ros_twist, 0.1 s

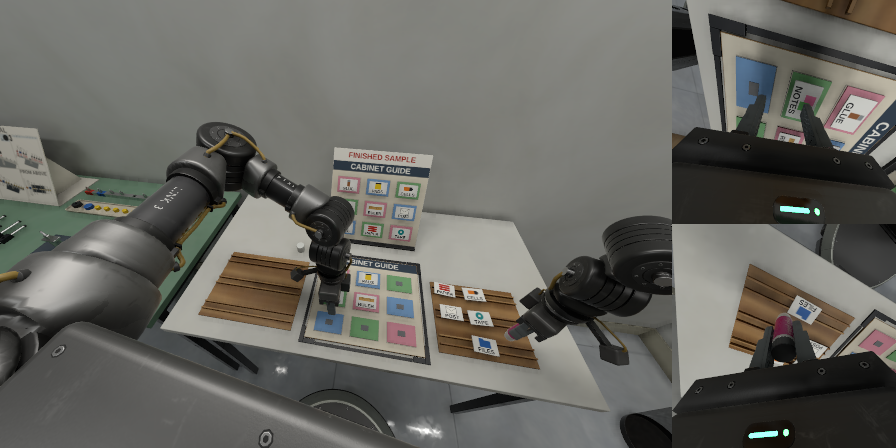R 410 -330 105, 0 0 -100, -71 71 0, 25. L 388 104 33, -9 -6 -99, 99 12 -10, 49. Base. Head 16 47. Camera 127 22 639, 66 19 -73, 28 -96 0

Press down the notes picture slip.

right_twist: {linear: {x: 0.000, y: 0.000, z: 0.000}, angular: {x: 0.00, y: 0.00, z: 0.00}}
right_gripper: {position: 0.000}
left_twist: {linear: {x: -0.001, y: -0.001, z: -0.066}, angular: {x: -0.03, y: 0.07, z: 0.01}}
left_gripper: {position: 0.049}
cmd_vel: {linear: {x: 0.000, y: 0.000}, angular: {z: 0.00}}
head: {pan: 0.00, tilt: 0.00}
